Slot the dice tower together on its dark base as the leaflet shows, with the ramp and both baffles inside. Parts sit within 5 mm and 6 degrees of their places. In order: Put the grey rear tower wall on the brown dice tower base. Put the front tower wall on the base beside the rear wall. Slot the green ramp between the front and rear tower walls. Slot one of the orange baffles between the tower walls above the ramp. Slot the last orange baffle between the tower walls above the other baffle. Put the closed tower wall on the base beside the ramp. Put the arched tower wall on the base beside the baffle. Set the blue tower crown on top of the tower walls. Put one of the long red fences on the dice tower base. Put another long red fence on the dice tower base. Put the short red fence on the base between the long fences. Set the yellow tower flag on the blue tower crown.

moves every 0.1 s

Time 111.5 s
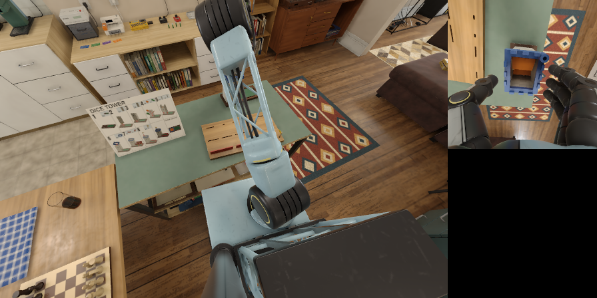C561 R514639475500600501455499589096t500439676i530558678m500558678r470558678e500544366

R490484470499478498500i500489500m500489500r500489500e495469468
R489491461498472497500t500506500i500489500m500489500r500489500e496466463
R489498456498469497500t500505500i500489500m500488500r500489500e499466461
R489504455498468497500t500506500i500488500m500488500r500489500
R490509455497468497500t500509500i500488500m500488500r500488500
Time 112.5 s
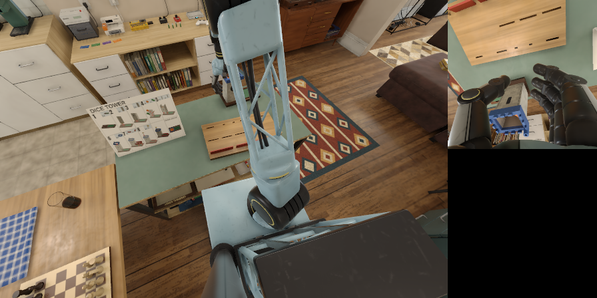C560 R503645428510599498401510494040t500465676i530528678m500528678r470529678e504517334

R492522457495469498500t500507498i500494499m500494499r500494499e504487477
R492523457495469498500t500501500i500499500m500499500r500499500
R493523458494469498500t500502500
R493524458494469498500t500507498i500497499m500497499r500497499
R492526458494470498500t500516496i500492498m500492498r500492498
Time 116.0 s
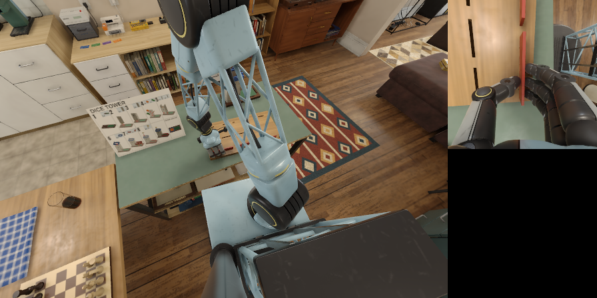C560 R491696361527596493524487404004t500484676i530512678m500511678r470513678e491522333

Ri500501500m500501500r500495500
Rr500495500
Rt500507498i500497499m500496499r500497499
Rt500518492i500490496m500490496r500492496
R500502502t500527486i500484494m500484494r500486493e497499494
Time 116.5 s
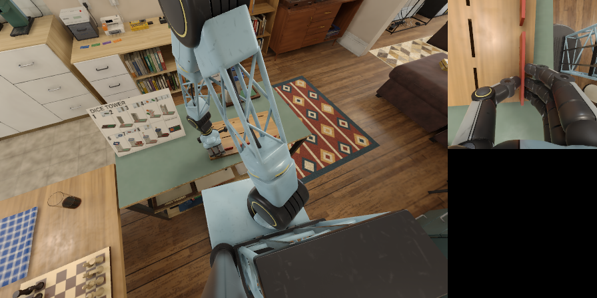C560 R491696361527596493524486404001t500486675i530511677m500510678r470510678e491522333

R500496501t500529484i500484493m500484493r500485493e501495490
R500489501t500526486i500486494m500485494e507490487
R500485501t500521489i500489495m500488495r500489495
R499484502t500519491i500490496m500489496r500490496
R494485507501504500500
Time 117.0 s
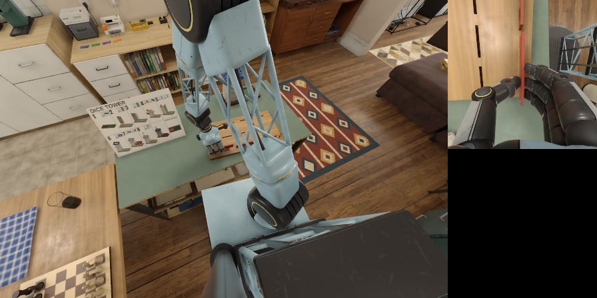C560 R491689361527596494524487404000t500487675i530510677m500510678r470510678e495517328

R490487515502509501500m500489495
R490488526504516502500
R494487535506523503500
R503487540507528503500t500521489i500489495m500488495r500489495
R512490542508530504500t500524487i500487494m500486494r500487494e510497502
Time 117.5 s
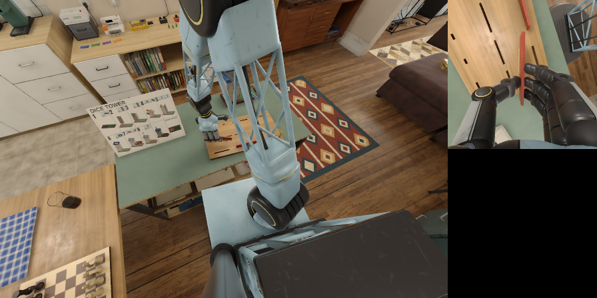C560 R489681378520598494485497401000t500487675i530510677m500510678r470510678e500515328

R519493543507531504500t500526485i500485493m500485493r500486493e511498504
R524494542506531504500t500528484m500484492r500485493e513499508
R527496541506531504500m500484493
R529497540506530504500t500527485
R531499539505530504500
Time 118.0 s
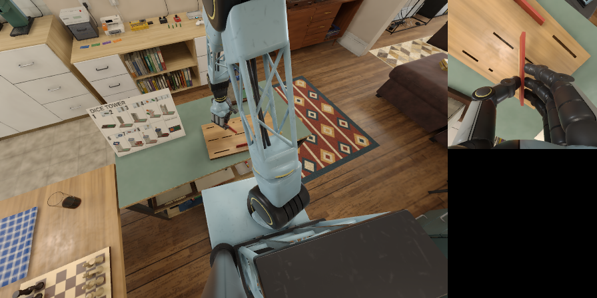C560 R503678399509600497432504426000t500487675i530510677m500510678r470510677e506516335

R532500540504530505500
R533501539503530505500
R534501539502530505500e514507517
R533502539502530505500
R532503540501530505500
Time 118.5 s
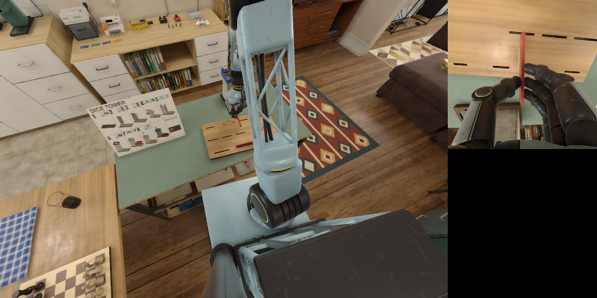C561 R521678420498600499403498476000t500487675i530510677m500510678r470510677e514521346

R533503541500530505500
R533504541500530505500
R531505541500530505500
R530506541499529505500e512518525
R529507542498529506500e512521526
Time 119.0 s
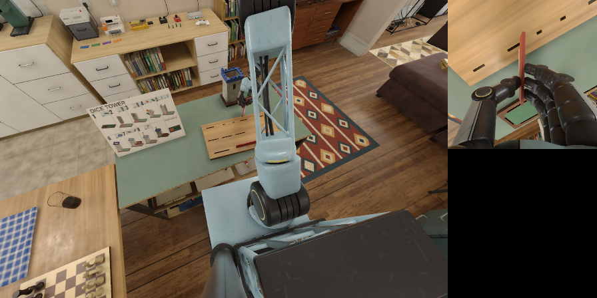C560 R536679440490599500404490526000t500487675i530510677m500510678r470510677e521531361

R528508544498530506500i500484493r500486494
R527508545497530506500
R524509545496529506500
R520511546496529506500
R517512546496529506500
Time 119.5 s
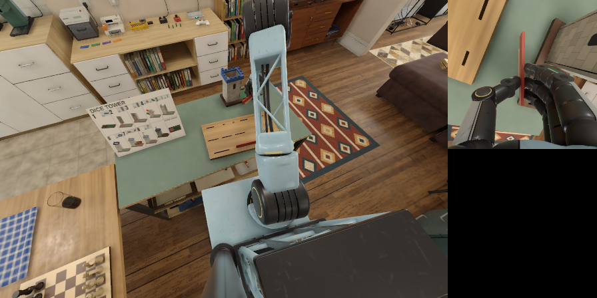C561 R551683466478598502439485578000t500487675i530510677m500510678r470510677e528548378

R512512543496526505500e509532523
R508513538496521505500
R502512527498514503500
R501509516499509502500
R499505507
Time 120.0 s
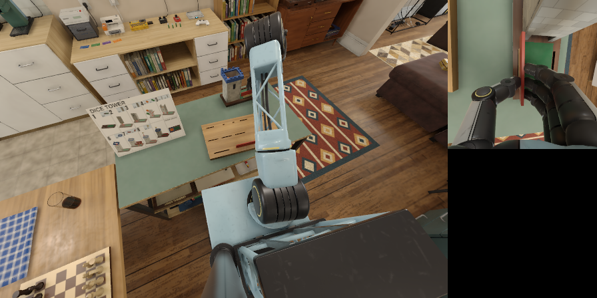C560 R554688481473596503466487593000t500487675i530510677m500510678r470510677e532564388

Rt500523488i500487494m500486494r500489495
Rt500519491i500489496m500488495r500491497
hold
hold
hold
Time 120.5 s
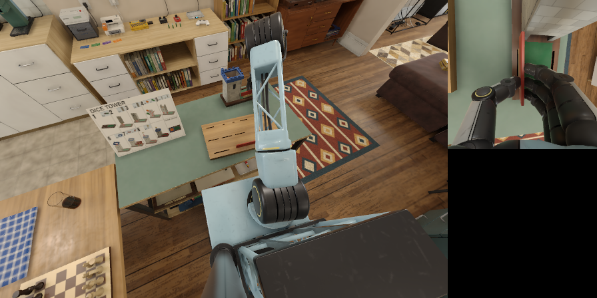C561 R554688481473596504466486593000t500486675i530510678m500510678r470510678e533564388

hold
hold
hold
hold
hold
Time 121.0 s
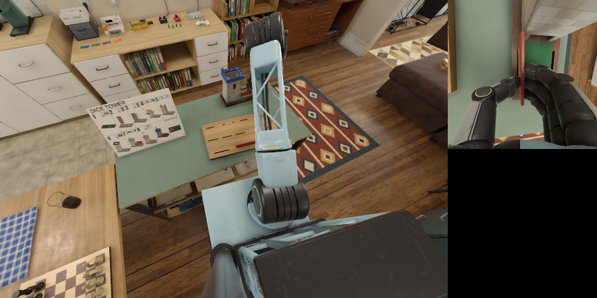C560 R554688481473596504466486593000t500486675i530510678m500510678r470510678e533564388

R500503500500501500500
R501504499501501500500
R501505499502501501500
R500506500
R500506501
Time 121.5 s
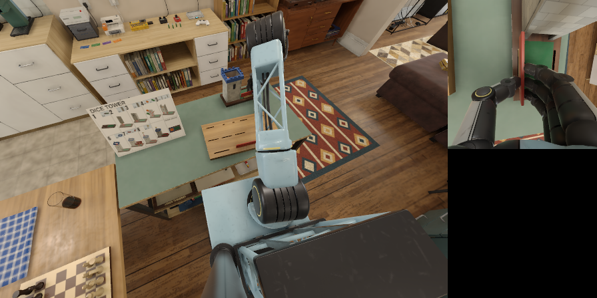C560 R554690480472596506467484593000t500486675i530510678m500510678r470510678e533563388

R500507501
R500507501
R500507501
R500507501t500521490i500488495r500490496
R500508501t500519491i500489495r500491496
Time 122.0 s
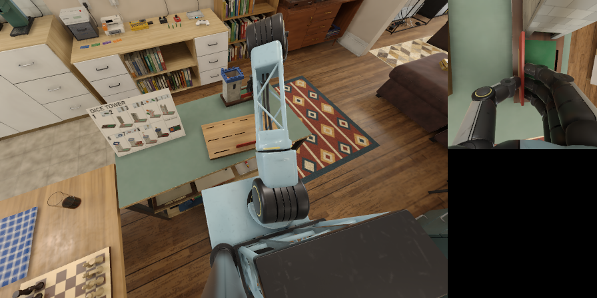C560 R554693480472596506467484593000t500486675i530510678m500510678r470510678e534565389

R500508501
R500507501
R500507501
R500507501
R500506501
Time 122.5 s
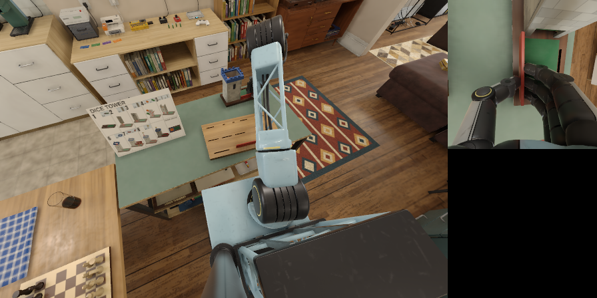C560 R554696480472596506467484593000t500486675i530510677m500510678r470510678e534566390

R500502501t500521489i500488494m500487494
Rt500522489i500487494r500490496
hold
hold
hold
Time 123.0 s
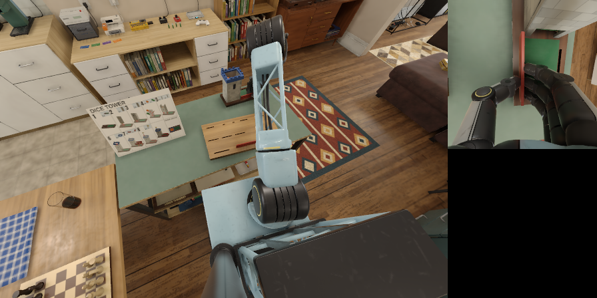C560 R554696480472596506467484593000t500487675i530510677m500510678r470510678e534566389

hold
Rt500519491i500489495m500488495r500491497
Rt500508497i500495498m500495498r500496499
Rt500499500i500501500m500501500r500501500
hold
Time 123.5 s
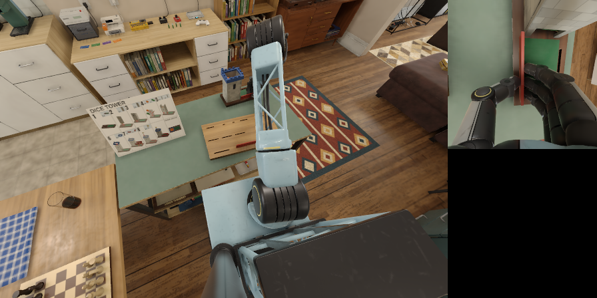C560 R554696480472596506467484593003t500485676i530511678m500511678r470511678e534566389

Ri500501500m500501500r500501500
Rt500500499r500501500
Rt500498500i500502500m500502500r500503500
Rt500497500i500504500m500503500r500504500
Rt500497500i500503500r500504500
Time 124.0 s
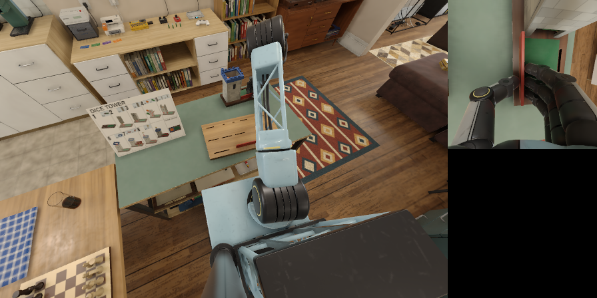C560 R554696480472596506467484593008t500482676i530514678m500514678r470514678e534566389

Rt500499500r500504500
Rr500501500
Ri500501500m500502500r500501500
Ri500502500
Rt500499500m500502500
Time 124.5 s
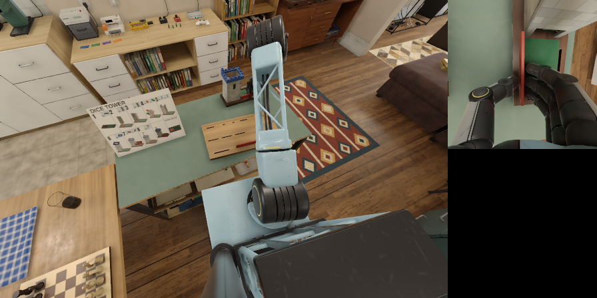C560 R554696480472596506467484593011t500482676i530516678m500516678r470517678e534566389

hold
Rt500498500i500502500m500502500r500501500
R500497501t500495500i500505500m500505500r500505500
R500490501t500492500i500508500m500508500r500508500
R500485501t500492500i500508500m500508500r500509500
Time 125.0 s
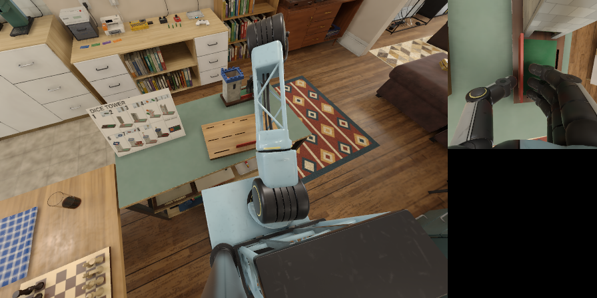C560 R554692480472596506467484593023t500476676i530522678m500522678r470522678e534565389

R499484500r500506500
R499486496501496499500
R500487491502490497500
R499487482503482495500
R497486474505475494500
